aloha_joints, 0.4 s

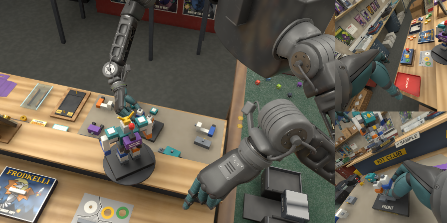R joints 43 55 -89 90 -24 38 131, 375 -117 69, -53 68 -51, 79 62 1, 10, tips 15 28 124, 15 61 126, 7 45 63, -10 43 56. L joints 1 62 24 131 63 -94 26, 431 398 398, 0 0 -100, -100 0 0, 72, tips 15 12 123, 15 -105 124, 6 -43 75, -10 -40 67. Torso joints 497. Base. Camera 671 593 979, -34 -57 -75, -89 46 6
[0.015, 1.079, 0.428, 2.287, 1.107, -1.639, 0.447, 0.75, 0.015, 0.012, 0.123, 0.015, -0.105, 0.124, 0.006, -0.043, 0.075, -0.010, -0.040, 0.067, 0.753, 0.955, -1.554, 1.563, -0.417, 0.663, 2.294, 0.10, 0.015, 0.028, 0.124, 0.015, 0.061, 0.126, 0.007, 0.045, 0.063, -0.010, 0.043, 0.056, 0.497, 0.000, 0.000, 0.000]

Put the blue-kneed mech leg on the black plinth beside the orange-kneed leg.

[0.015, 1.079, 0.427, 2.287, 1.107, -1.639, 0.447, 0.75, 0.015, 0.012, 0.123, 0.016, -0.106, 0.124, 0.006, -0.043, 0.074, -0.010, -0.040, 0.067, 0.737, 0.950, -1.547, 1.554, -0.410, 0.656, 2.276, 0.00, 0.017, 0.046, 0.119, 0.018, 0.043, 0.120, 0.007, 0.045, 0.064, -0.010, 0.042, 0.057, 0.497, 0.000, 0.000, 0.000]
